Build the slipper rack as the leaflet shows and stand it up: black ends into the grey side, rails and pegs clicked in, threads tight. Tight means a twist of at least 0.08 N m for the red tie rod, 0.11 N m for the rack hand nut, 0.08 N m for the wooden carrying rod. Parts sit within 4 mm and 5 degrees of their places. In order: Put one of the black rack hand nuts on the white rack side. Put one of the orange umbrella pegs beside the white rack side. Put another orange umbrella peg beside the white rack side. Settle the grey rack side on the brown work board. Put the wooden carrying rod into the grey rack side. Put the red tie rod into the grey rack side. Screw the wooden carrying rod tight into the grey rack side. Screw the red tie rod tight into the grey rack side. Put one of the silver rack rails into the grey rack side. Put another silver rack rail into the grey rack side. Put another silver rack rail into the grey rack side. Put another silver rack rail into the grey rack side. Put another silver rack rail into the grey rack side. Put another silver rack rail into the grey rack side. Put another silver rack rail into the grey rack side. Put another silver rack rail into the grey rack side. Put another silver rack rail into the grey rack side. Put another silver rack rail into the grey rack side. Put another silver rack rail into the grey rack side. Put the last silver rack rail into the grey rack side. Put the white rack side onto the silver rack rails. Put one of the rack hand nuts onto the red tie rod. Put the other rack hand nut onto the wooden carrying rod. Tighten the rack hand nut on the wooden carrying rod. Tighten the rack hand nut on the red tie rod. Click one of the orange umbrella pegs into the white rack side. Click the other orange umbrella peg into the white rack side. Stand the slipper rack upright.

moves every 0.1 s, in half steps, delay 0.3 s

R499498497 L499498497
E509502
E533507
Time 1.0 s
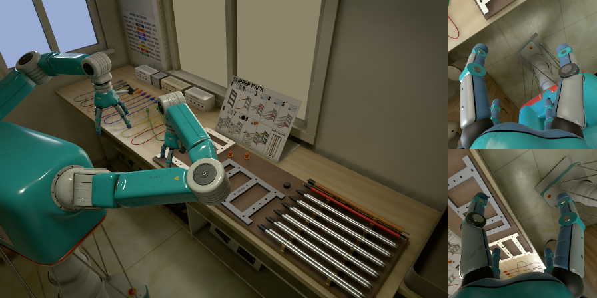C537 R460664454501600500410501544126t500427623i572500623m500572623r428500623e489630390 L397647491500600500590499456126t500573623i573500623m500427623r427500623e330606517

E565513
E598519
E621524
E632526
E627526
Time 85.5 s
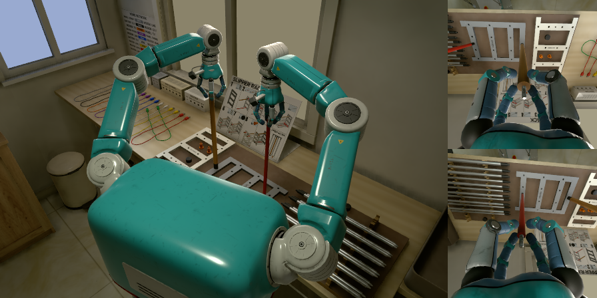C537 R533634465500600500493500600020t500483623i517500623m500517623r484500624e570601407 L487635514500600500400500499026t500519623i520500623m500480623r479500623e427598477

Rt500505500i494500500m500495500r501500499 Li495500500m500505500r505500500
R497498499t500499500i494500500m500495500r501500499 Lt500501499i495500500m500505500r505500500
Rt500502499i497500499m500498499r505500498 Li495500500m500506500r500500499
Rt500508495i489500493m500490494r515500493 Lt500493497i495500497m500506497r506500497
Rt500514492i483500489m500483489r522500488 Lt500487494i486500491m500514491r516500491
Ri483500489 Lt500485493i483500489m500516489r519500490
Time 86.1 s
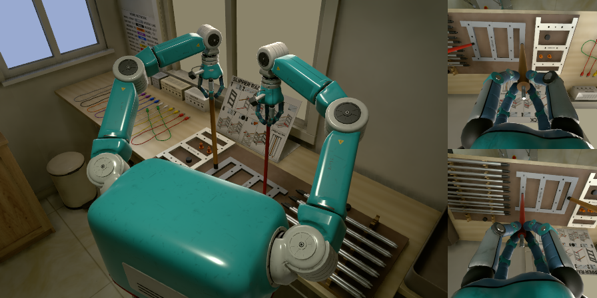C537 R533634465500600500493500600010t500487624i511500624m500511624r487500624e570601407 L487635514500600500400500499018t500518624i515500624m500486624r484500624e427598477

hold
R499500498t500513492i482500488m500483489r521500487 L497498499i485500491m500515491
R499500498500508500500 L497500499500508500500
R497500499500548500500t500514492i481500487m500482488r523500486 L499500498499548498500r517501491
R497500499500590500500t500516491i478500486m499479487r525500484 L499500498499592498500
R497500499499610498500i478500485m499479486r526500483e495482491 L497500499500612500500t500485493i482501490m500517490r519501489
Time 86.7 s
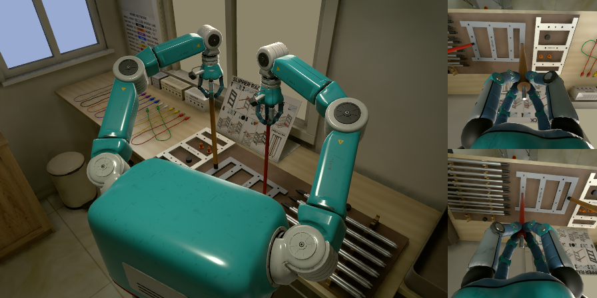C537 R533634465500600500493500600007t500489623i510500623m500510622r489500624e570601407 L487635514500600500400500499014t500516623i513500622m500488623r485500623e427598477

R497500499499614498500m499479486 L499500498498614501500t500484491i480501488m500519488r521501487
R497500499500616500500t500516490m499478485 L500500500498614501500t500482490i478501486m500521486r523501485
R497500499500616500500 L500500500497614499500i478501486r523501486
R497500499499614498500e490480491 L500500500497614499500i478501486r522501486
R497500499499614498500 L502500499499616498500i478501486r522501486
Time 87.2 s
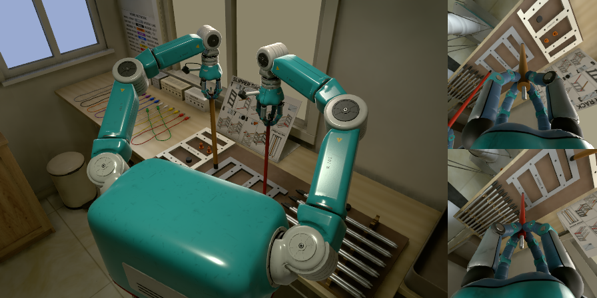C537 R533635465500600500565500576007t500489623i509500623m500510622r489500624e570598405 L487635514500600500429500571014t500516623i513500622m500488622r486500622e426601478

R497500499500614500500 L502500499500614500500
R497500499500616500500 L502500499498616501500
R498500501499614498500e484478491 L504500499498614501500t500483491i478501486r522501487
R498500501499614498500 L503500497497616499500i478501486r522501487
R497500499501614497500 L503500497497616499500i478501486r522501487e502500499
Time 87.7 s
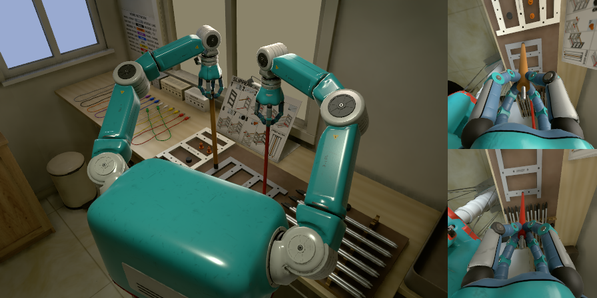C537 R533635465500600500597500476007t500490622i510500623m500510622r489500624e568593403 L486635514500600500530500595014t500516623i513500622m500488622r486500622e426604480

R498500501502614499500 L505500496498614501500i478501486r522501487
R498500501500614500500e480480492 L504500494498614501500i478501486m500522486r522501487e502500499
R498500501500614500500 L504500494498614501500i477501486r522501487
R498500501499614498500 L504500494497616499500i477501486r522501487e502498499
R498500501499614498500 L504500494498616501500i478501486r522501487
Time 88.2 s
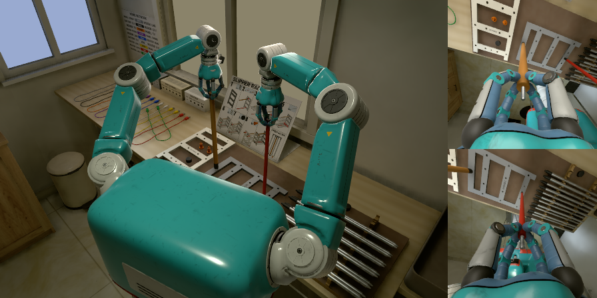C537 R533635465500600500524500403007t500490622i510500623m500510622r489500624e564588400 L486635514500600501598500518014t500515623i513500622m500488622r486500622e426605480

R498500501501614497500i477499484m499478485r525499483 L504500492498616501500i478501486r522502486
R498500501501614497500i477499484m499478485r525499483e471480491 L504500492496616501500i478501486m500523485r523502486e503504501
R498500501500614500500i477499484m499478485r525499483 L504500492498616501500i478501486r523501486e501492497
R498500501500614500500i477499484m499478485r525499483 L504500492498614501500i478501486r523501486
R498500501499614498500i477499484m499478485r525499483 L502500493498614501500i478501486r523501486
